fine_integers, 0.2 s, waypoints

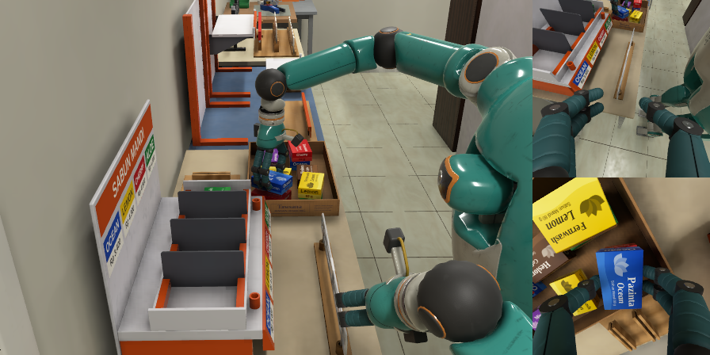R 444 -446 69, -1 0 -100, 53 85 0, 51, tips 0 -34 145, 12 34 146, -12 34 146. L 319 165 203, 13 -74 -66, -98 -17 1, 49, tips 0 34 146, 12 -33 147, -12 -33 147. Base. Camera 462 712 683, 0 -88 -47, -100 1 -1
44439,-44624,6935,-8572,-30151,-34,5080,0,-3401,14527,1152,3384,14625,-1152,3395,14629,31880,16544,20289,18860,-15793,8457,4946,0,3397,14570,1151,-3258,14684,-1152,-3258,14684,0,0,0

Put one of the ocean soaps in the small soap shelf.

45365,-40944,13179,-10456,-29574,-39,3635,0,-2586,14399,1152,2739,14545,-1151,2751,14549,31857,16584,20275,18833,-15834,8515,5057,0,3455,14597,1152,-3348,14678,-1151,-3348,14678,12,6,-1
